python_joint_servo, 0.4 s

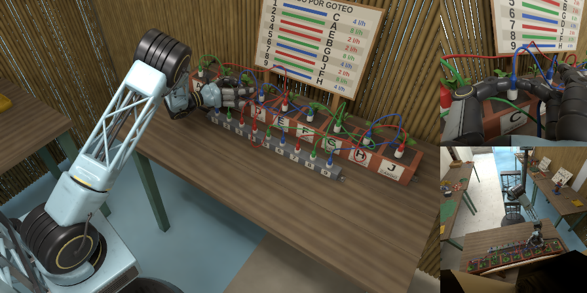R joints -8 53 28 106 37 -85 58, 883 249 137, 97 -25 0, -25 -97 0, 6, tips 0 -16 158, 30 95 176, 0 13 160, -30 94 176. Torso joints 450. Base. Camera 120 -594 953, 42 56 -72, 76 -65 -6
arm.servo_j([-0.147, 0.932, 0.489, 1.844, 0.650, -1.484, 1.011])
arm.gripper.move(0.006)
arm.move_thumb(0.000, -0.016, 0.158)
arm.move_index(0.030, 0.095, 0.176)
arm.move_middle(0.000, 0.013, 0.160)
arm.move_ring(-0.030, 0.094, 0.176)
torso.move(0.450)
base.move(0.000, 0.000, 0.000)

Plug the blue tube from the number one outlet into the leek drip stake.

arm.servo_j([-0.149, 0.935, 0.487, 1.844, 0.649, -1.485, 1.014])
arm.gripper.move(0.009)
arm.move_thumb(0.000, -0.027, 0.158)
arm.move_index(0.030, 0.114, 0.165)
arm.move_middle(0.000, 0.022, 0.159)
arm.move_ring(-0.030, 0.114, 0.166)
